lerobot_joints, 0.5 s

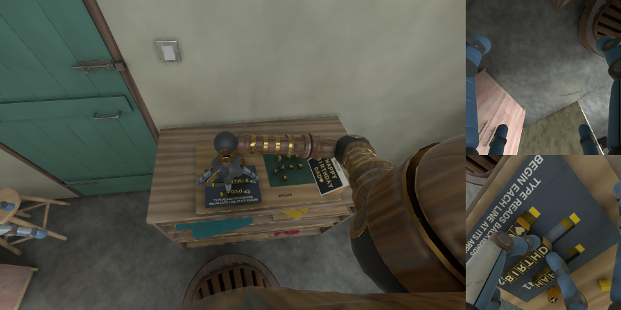R joints 50 57 -107 120 53 -93 84, 501 -109 52, 0 -1 -100, 98 -18 1, 22, tips 0 -21 179, 129 0 170, 0 21 180, -130 0 170. L joints -72 -66 103 133 79 -115 110, 365 555 300, 0 0 -100, 0 -100 0, 195, tips 0 110 179, 110 0 179, 0 -110 179, -110 0 179. Torso joints 414. Base. Head -16 55. Camera 104 -18 847, 55 -16 -82, -28 -96 0
{"right_j1.pos": 49.8, "right_j2.pos": 57.2, "right_j3.pos": -107.0, "right_j4.pos": 119.5, "right_j5.pos": 53.1, "right_j6.pos": -93.1, "right_j7.pos": 84.4, "right_grip.pos": 11, "right_thumb_x.pos": 0.0, "right_thumb_y.pos": -20.6, "right_thumb_z.pos": 179.4, "right_index_x.pos": 128.9, "right_index_y.pos": 0.0, "right_index_z.pos": 169.8, "right_middle_x.pos": -0.2, "right_middle_y.pos": 20.5, "right_middle_z.pos": 179.5, "right_ring_x.pos": -129.6, "right_ring_y.pos": 0.0, "right_ring_z.pos": 169.7, "left_j1.pos": -72.4, "left_j2.pos": -65.9, "left_j3.pos": 102.5, "left_j4.pos": 132.8, "left_j5.pos": 79.5, "left_j6.pos": -115.0, "left_j7.pos": 110.2, "left_grip.pos": 100, "left_thumb_x.pos": 0.0, "left_thumb_y.pos": 109.8, "left_thumb_z.pos": 178.8, "left_index_x.pos": 109.8, "left_index_y.pos": 0.0, "left_index_z.pos": 178.8, "left_middle_x.pos": 0.0, "left_middle_y.pos": -109.8, "left_middle_z.pos": 178.8, "left_ring_x.pos": -109.8, "left_ring_y.pos": 0.0, "left_ring_z.pos": 178.8, "t1.pos": 413.5, "forward.pos": 0.0, "left.pos": 0.0, "turn_left.pos": 0.0, "pan.pos": -16.2, "tilt.pos": 55.0}

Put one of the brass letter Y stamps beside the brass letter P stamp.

{"right_j1.pos": 55.7, "right_j2.pos": 58.7, "right_j3.pos": -105.9, "right_j4.pos": 123.0, "right_j5.pos": 55.5, "right_j6.pos": -95.1, "right_j7.pos": 88.3, "right_grip.pos": 14, "right_thumb_x.pos": 0.0, "right_thumb_y.pos": -23.5, "right_thumb_z.pos": 179.3, "right_index_x.pos": 142.9, "right_index_y.pos": 0.0, "right_index_z.pos": 160.3, "right_middle_x.pos": -0.2, "right_middle_y.pos": 22.9, "right_middle_z.pos": 179.2, "right_ring_x.pos": -143.5, "right_ring_y.pos": 0.0, "right_ring_z.pos": 159.8, "left_j1.pos": -72.4, "left_j2.pos": -65.9, "left_j3.pos": 102.6, "left_j4.pos": 132.9, "left_j5.pos": 79.5, "left_j6.pos": -115.0, "left_j7.pos": 110.3, "left_grip.pos": 100, "left_thumb_x.pos": 0.0, "left_thumb_y.pos": 109.8, "left_thumb_z.pos": 178.8, "left_index_x.pos": 109.8, "left_index_y.pos": 0.0, "left_index_z.pos": 178.8, "left_middle_x.pos": 0.0, "left_middle_y.pos": -109.8, "left_middle_z.pos": 178.8, "left_ring_x.pos": -109.8, "left_ring_y.pos": 0.0, "left_ring_z.pos": 178.8, "t1.pos": 413.2, "forward.pos": 0.0, "left.pos": 0.0, "turn_left.pos": 0.0, "pan.pos": -16.0, "tilt.pos": 55.0}
